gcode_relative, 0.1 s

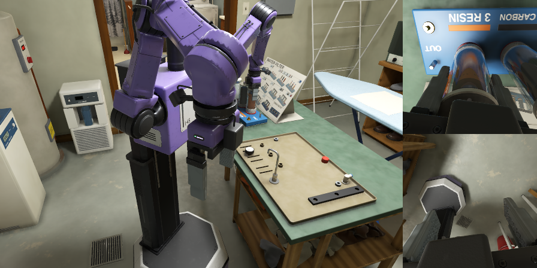R 419 -384 416, 0 0 -100, 0 -100 0, 94. L 97 628 138, 0 0 -100, -67 74 0, 57. Base. Camera 606 -720 736, -46 72 -51, 85 53 -1

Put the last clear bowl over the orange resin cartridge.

T2 G91 G1 X0.0 Y0.0 Z0.0 A0.0 B0.0 C-12.1 S47.3
